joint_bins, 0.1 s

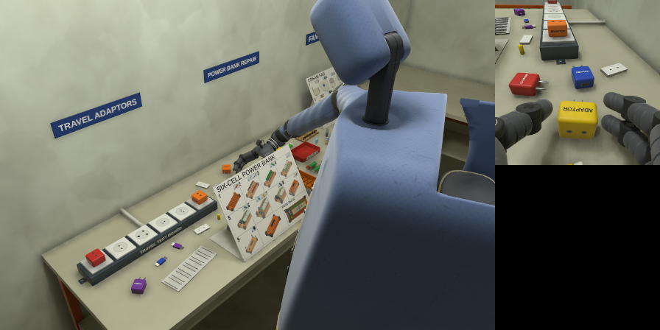R joints 47 70 -92 46 -1 71 143, 678 -809 57, 46 74 -49, 84 -54 -1, 61, tips 0 -42 177, 15 41 178, -15 41 179. Torso joints 921. Base. Camera -13 666 1134, 35 -77 -54, -91 -40 -1

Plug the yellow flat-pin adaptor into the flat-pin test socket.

123 125 134 123 129 132 128 102 128 128 128 128 128 128 128 128 128 128 128 128 128
